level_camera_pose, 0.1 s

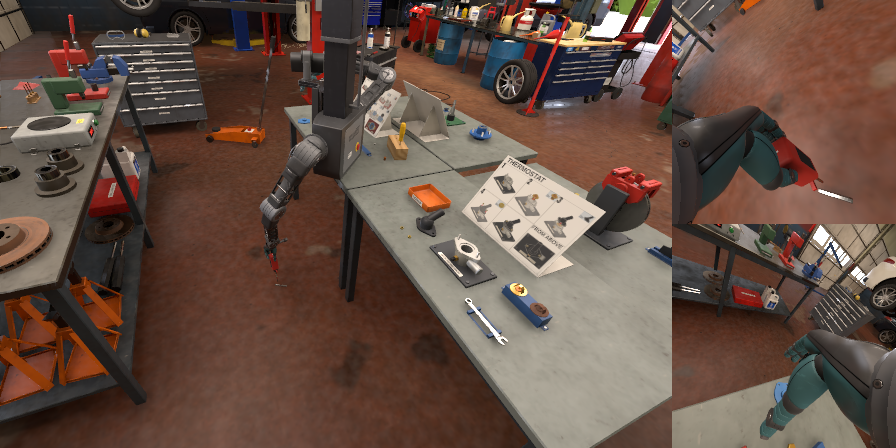R -132 595 2018, 0 100 0, -92 0 39, 96, tips 15 -12 123, 21 106 124, 4 106 125, -13 107 122. L -341 1463 1448, 10 98 -18, 52 -21 -83, 36, tips 15 -21 124, 22 -71 125, 4 -72 125, -12 -64 121. Base. Camera 1670, 3 63 78, 100 -4 0
R467649754500600500408500539096t500500500i500500500m500500500r500500500 L415866612510598482552479417036t500500500i500500500m500500500r500500500 B500500500

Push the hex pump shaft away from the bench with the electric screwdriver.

R467649755 L415865613510598482552479417021t504461485i499525491m499515494r501502499 B499500500
